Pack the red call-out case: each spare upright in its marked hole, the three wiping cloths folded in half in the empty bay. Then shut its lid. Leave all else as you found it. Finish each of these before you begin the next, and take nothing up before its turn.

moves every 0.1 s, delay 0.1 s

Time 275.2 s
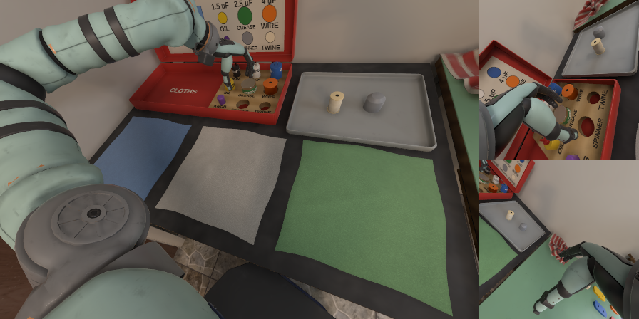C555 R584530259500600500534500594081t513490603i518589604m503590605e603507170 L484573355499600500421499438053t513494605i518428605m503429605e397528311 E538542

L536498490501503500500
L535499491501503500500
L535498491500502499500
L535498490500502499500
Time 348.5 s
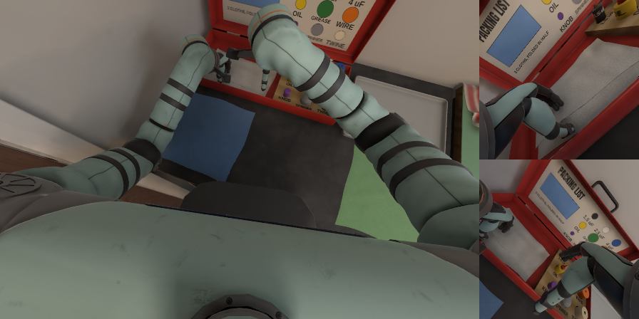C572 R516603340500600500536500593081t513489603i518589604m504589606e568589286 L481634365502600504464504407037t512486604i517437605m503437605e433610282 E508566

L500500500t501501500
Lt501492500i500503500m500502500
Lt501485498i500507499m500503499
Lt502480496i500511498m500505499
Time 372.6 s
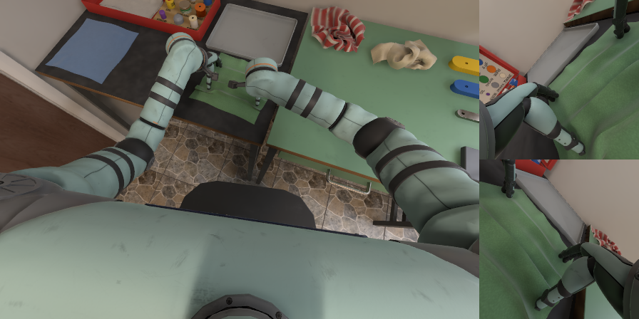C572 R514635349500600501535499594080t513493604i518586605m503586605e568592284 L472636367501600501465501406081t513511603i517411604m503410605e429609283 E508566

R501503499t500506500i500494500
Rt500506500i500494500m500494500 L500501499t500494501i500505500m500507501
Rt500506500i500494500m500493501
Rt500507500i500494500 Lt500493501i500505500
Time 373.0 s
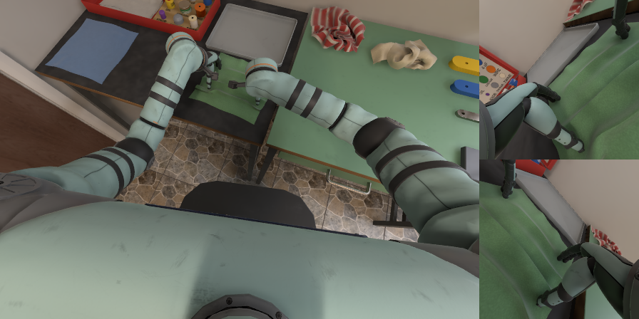C572 R514636349500600501535499594072t513497604i518577605m504585604e568592284 L472636367501600501465501406080t513508604i517420605m503411605e429609283 E508566

Rt500507500i500494500m500498501 Lt500493501i501505500m500507501
R500502499t500507501i500494501 Lt500493500i501506500
Rt500507501i500494501 Li500506500
Rt500507500i500494500 Lt500494500i500506500
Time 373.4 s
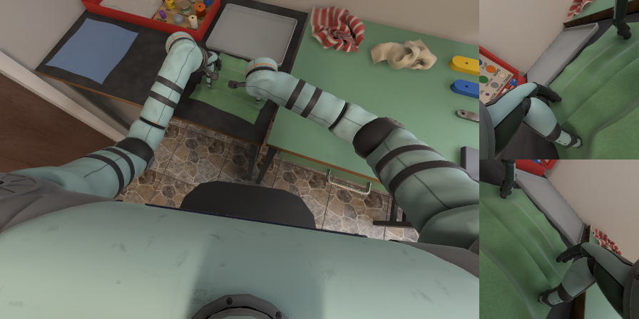C572 R514636349500600501535499594066t512501604i518573605m504585605e568592284 L472636367500600501465501406072t513503604i518425605m503412605e429609283 E508566

Rt500506500i500496500m500499500 Lt500493500i500506500
Ri500501500 Lt500493500i500506500m500502500
R500502498t500506500 Lt500493500i500506500
Lt500493500
Rt500506501 Lt500492501m500501501
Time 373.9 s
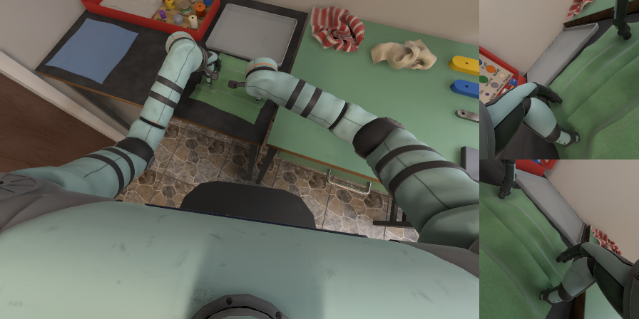C572 R514635349500600501535500594063t512504604i518574605m504586605e568592284 L472636367500600501465501406064t513497604i518428605m503413605e429609283 E508566

R501502500 Li500501501
Lt500497500i500501500
Rt500504500i500501500 Lt500485500i500508500m500507501
Rt500503500 L500501500t501472497i499517498m500512501
Lt502464492i499522496m500515500
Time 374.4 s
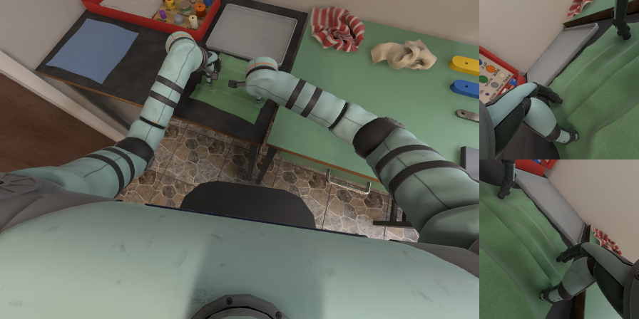C572 R514635349499600500535500594063t512505605i518574605m504586605e568592285 L472635367500600501465501406061t513495604i518430605m503413605e429609283 E508566

L500502500t503467490i500520495m500516499
L500502499t502479491i500516495m500520498
L500502498t501488495i500512496m501519498
Lt501489495i499513495m501516498
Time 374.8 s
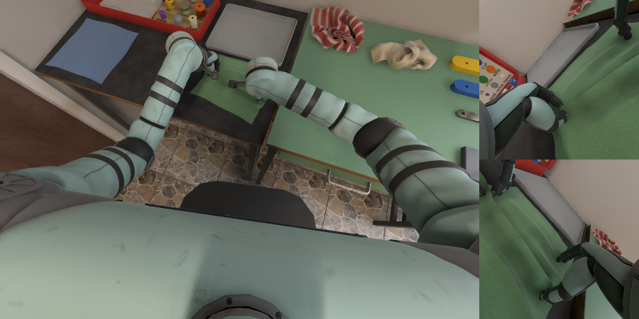C572 R514635349500600500535500594063t512504605i517573605m504585605e568592284 L472635367501600501465501406012t514462598i518451602m503425605e429609283 E508566

Lt502487494i499515494m500512498
Lt502486494i499517494m500508499
Rt501512500i500493500m500494501 L500502499t502485493i500518493m500506499
Rt502525497i500484499m500489501 Lt502484492i500519492m500506499
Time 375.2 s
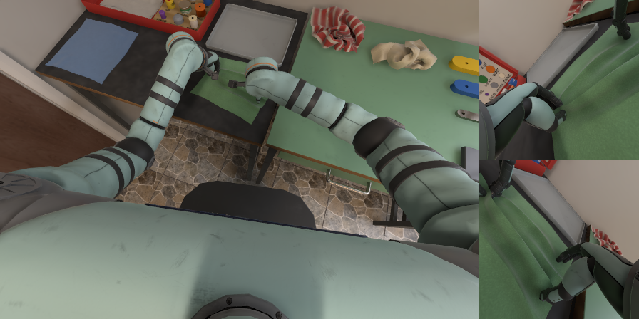C572 R514635349499600500535500594063t512504605i517574605m504585605e568592284 L472636367500600501465501406003t514461599i517451603m504440603e429609283 E508566

Rt503536493i500477497m500485500 L499502499t504483491i501520492m500506499
Rt503534491i500478495m500484499 Lt505483491m500506499
Rt502524490i499482494m500479498 Lt504482491i501521491m500506499
Rt501514494i499487496m500478498 Lt503481490i498521490m500506499
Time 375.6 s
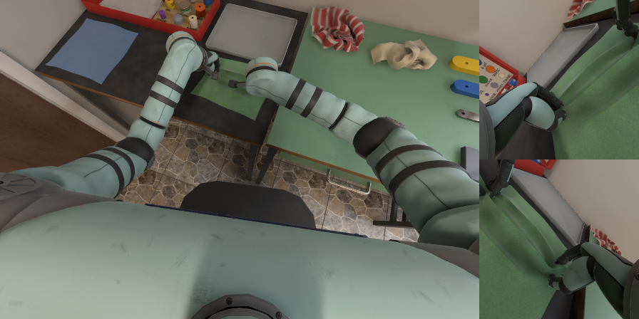C572 R514636349500600501535499594018t515535600i518552603m504579605e568592284 L472635367501600501465501406001t513461600i518452605m503443603e429609283 E508566

Ri500487496m500483498 L499502499
Rt501513494i500485495m500487498 Lt503480489i498522489m501507498
R499502498t502514493i500484494m500489498 L499501499
Rt501515492i499483493m500489498
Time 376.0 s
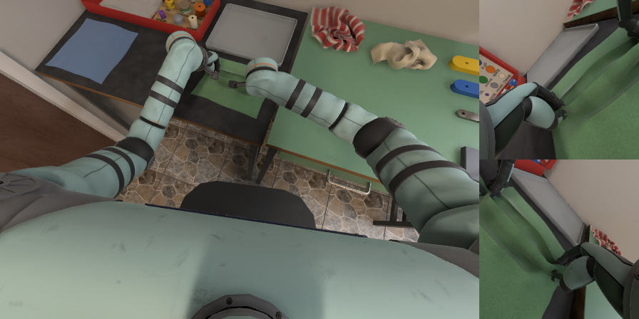C572 R514636349500600501535499594006t515538599i518550603m504563604e568592284 L472635367501600501465501406000t513460600i518452605m503443604e429609283 E508566

Rt501516492m500489498 L499502499i498523489
Rt501517492i499483493 Lt503480488
R500503497i500482493m501490498 Lt503479488m500507498
Rt502517491i498481492m501490498 L499501498
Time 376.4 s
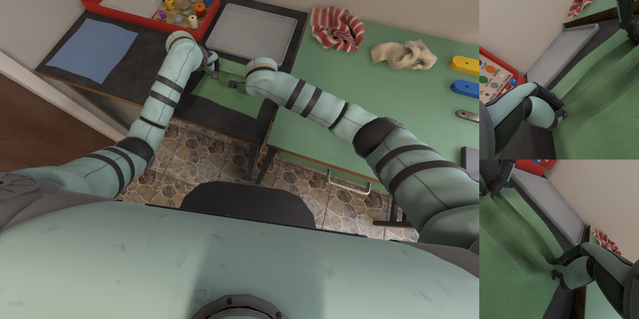C572 R514636349500600501535499594002t515539600i520550604m503558603e568592284 L472635367501600500465501406000t513460601i518452605m504444604e429609283 E508566

Rt502517491m500492498
Rt501519491i492484493m500491498 Li498523489
Rt501519490 Lt504478488
Ri492483492m500491497 Li498524488m500507497
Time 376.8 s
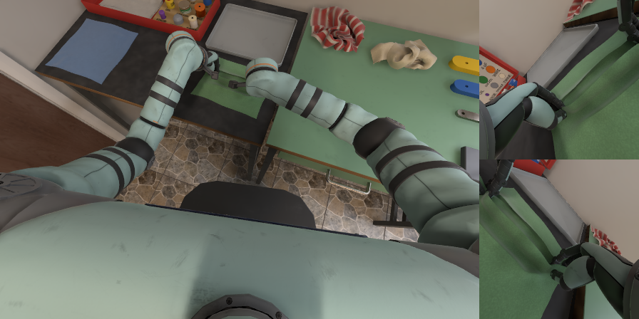C572 R514636349500600501535499594001t515539600i525548604m504557604e568592284 L472635367500600500465501406000t513460601i518452606m504444604e429609283 E508566

Rt502520489m500490497 Lt504478487m500508497
R500503499t503520489i494481491 Lt504478487
Ri499479490
hold
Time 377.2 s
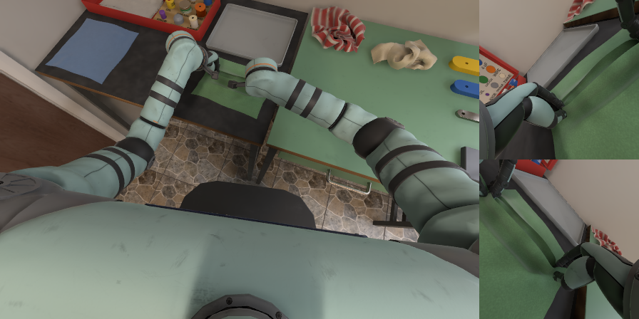C572 R514636349500600501535499594001t510539600i517549605m503556604e568592284 L473635367501600500465501406000t513460601i518452606m504444604e429609283 E508566

Rt506520489 Li498525488
R500500499m500491497 L499499500
R500497499 L499496500t504477487
R500492499499500500500 L499492499i498525487
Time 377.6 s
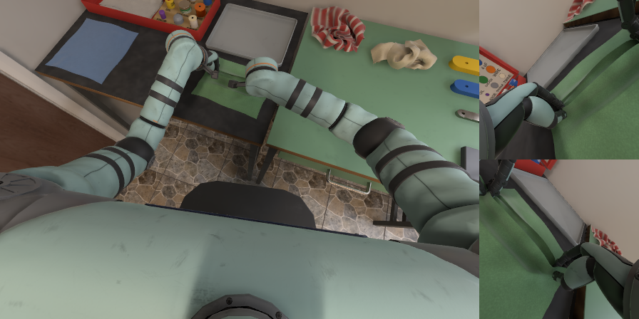C572 R514635349500600500535500594001t511539600i518548605m504556605e568592284 L472635367500600500465500406000t513461602i518453606m504446604e429609283 E508566

R501487499t506521489i498479490 L499488498t505475486m500507498
R501485499m500491496 L500486498500500501500i498525487
R501486499499500500500 L501486499t506475485
R500488499i498478489m500490496 L500488500t506474485
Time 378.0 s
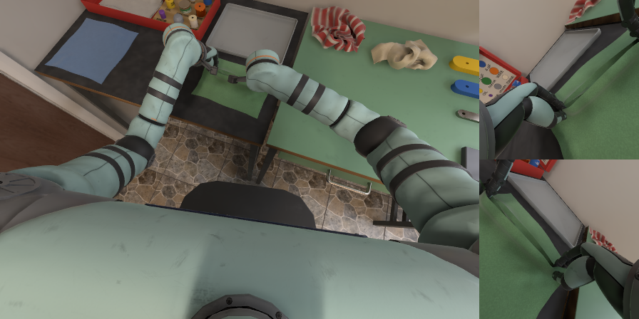C572 R514630348500600499535501594001t510539601i518549605m503556605e568591284 L472630367500600500465500406000t511461602i518454606m503446604e429609284 E508566

R500490499t506522488 L500490499
L500494499
R500497498 Lm500508497
Ri497477489
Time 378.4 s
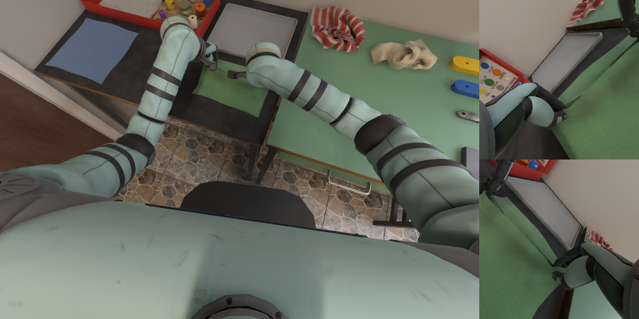C572 R514627348500600499535501594001t511539601i519549605m503556605e568590285 L472627367500600500465500406000t511461602i518454606m503446604e430608285 E508566

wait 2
Rm501489496
R501498499t506523487 L500497499
R501495499 L500494499
R500491499 L500491498
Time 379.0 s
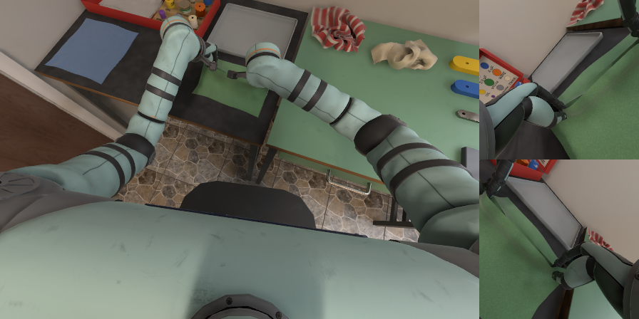C572 R514627348500600499535501594001t511539601i519548606m504555605e568590285 L472627367500600500465500406000t511461602i518454606m503446604e430608285 E508566

R500487498 L500488498
R500484497 L500484497
R499482496i497477488e500494504 L499481496
R498481494 L499480495
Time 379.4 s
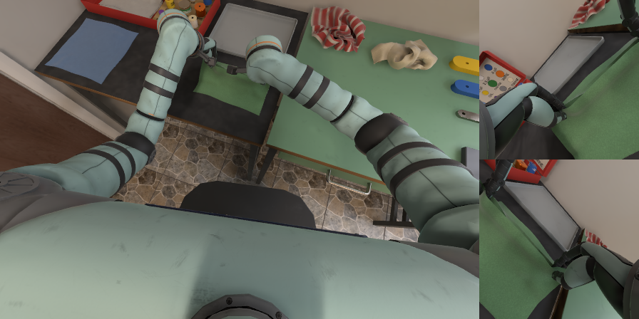C572 R514622348499600499535501594001t511539601i519548606m504555605e568590285 L472622366500600500465500406000t511461602i518454606m503446604e430607286 E508566

R498481493 L498480494
R498481492 L498481492499500500500
R497481491 L497481491
R497482490 L497482491
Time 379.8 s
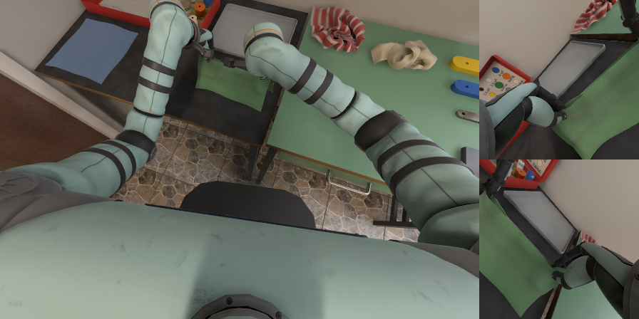C572 R513614345499600499535501594001t511539601i519548606m504555605e567589286 L471614364500600500465500406000t511461602i518454606m503446604e431606287 E508566

R497482489 L497482490
R497483489 L497483490
R497485490 L497485491
R498488493e498497503 L498487493
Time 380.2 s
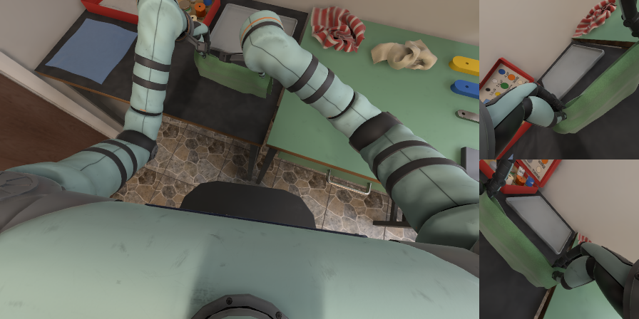C572 R511607341499600499535501594001t511539601i519548606m504555605e565590286 L469607360500600500465500406000t511461602i518454606m503446604e431606287 E508566

R499491495e502493505 L499490495
R500494496e502494504 L499494497
L500496498
R500498498
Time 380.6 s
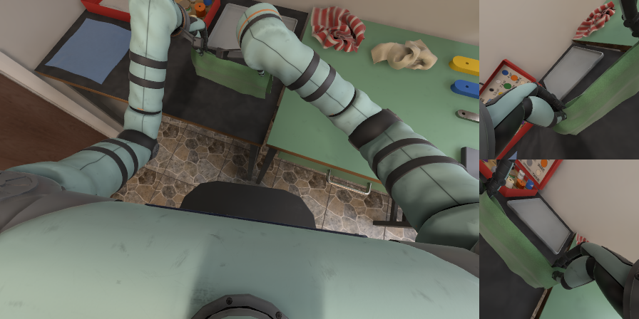C572 R510603339500600499535501594001t511539601i519548606m504555605e564588287 L468603358500600499465499406000t511461602i518454606m503446604e432606288 E508566

hold
hold
hold
hold
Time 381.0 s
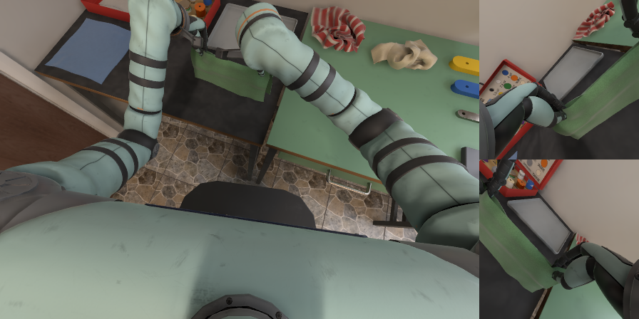C572 R510603339500600499535501594001t511539601i519548606m504555605e564588287 L469603358500600499465499406000t511461602i518454606m503446604e432606288 E508566

hold
hold
hold
hold
